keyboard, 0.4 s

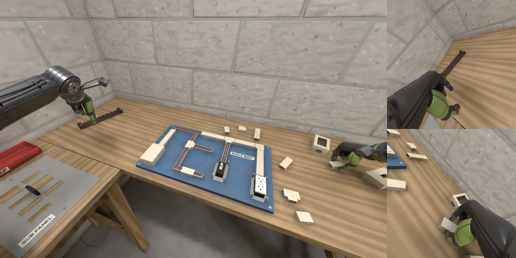R 573 461 388, 0 100 6, 4 -6 100, 11, tips 15 28 124, 16 64 125, 7 44 71, -10 40 63, -21 40 56. L -422 339 527, 0 100 0, 52 1 -86, 22, tips 15 -21 124, 15 -73 125, 6 -43 74, -10 -40 66, -21 -39 59. Base. Camera 491, 0 60 80, 100 0 0

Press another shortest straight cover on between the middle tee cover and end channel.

R> a78 r43 w14 e3 x11 middle 0 0 -3 ring 0 0 -3 little 0 1 -2 L> x1
